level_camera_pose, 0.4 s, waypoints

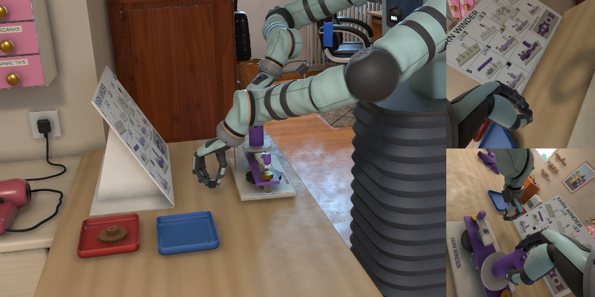R 62 383 1281, -1 100 1, -86 -1 -50, 39, tips 12 13 105, 20 64 105, 5 67 105. L -53 473 1115, 0 100 0, 97 0 -25, 10, tips 13 -26 104, 20 -48 105, 6 -50 105. Base. Camera 529, -2 34 94, 100 6 0
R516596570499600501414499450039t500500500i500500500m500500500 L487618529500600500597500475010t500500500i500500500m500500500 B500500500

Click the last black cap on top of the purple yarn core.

R515587573498600501413499450052t501494500i500507500m500505500 L495611533500600500597500475000t502483494i499508496m499508496
